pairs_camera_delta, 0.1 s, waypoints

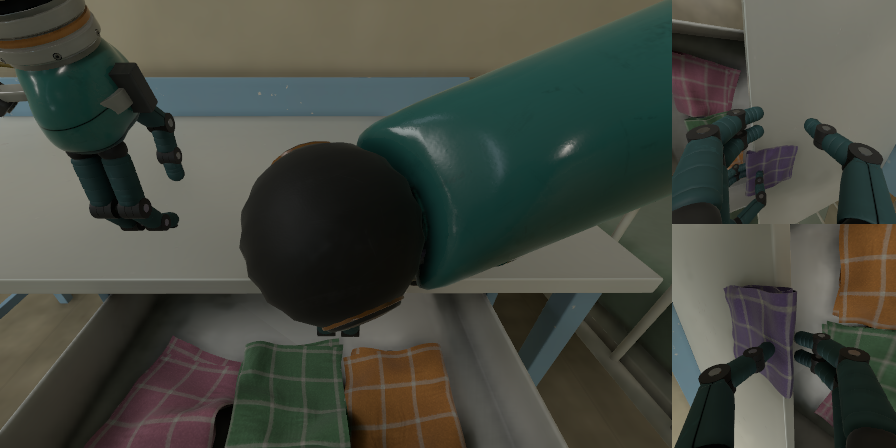R 3 67 350, 2 27 96, 1 96 -27, 21, tips 0 -19 145, 12 20 146, -12 19 147. L -179 -34 318, 1 54 84, 0 -84 54, 45, tips 0 31 145, 12 -30 147, -12 -30 147. Base. Head 0 34. Camera 1058, 0 -83 -56

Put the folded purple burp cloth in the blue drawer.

R: position x=+0 y=-2 z=+0 grip=-4 thumb thumb_x=+0 thumb_y=+2 thumb_z=+0 index index_x=+0 index_y=-3 index_z=+1 middle middle_x=+0 middle_y=-3 middle_z=+1 | L: position x=+0 y=+0 z=+0 grip=+1 thumb thumb_x=+0 thumb_y=+0 thumb_z=+0 index index_x=+0 index_y=-1 index_z=+0 middle middle_x=+0 middle_y=+0 middle_z=+0 | base forward=+0 left=+0 turn_left=+0.0
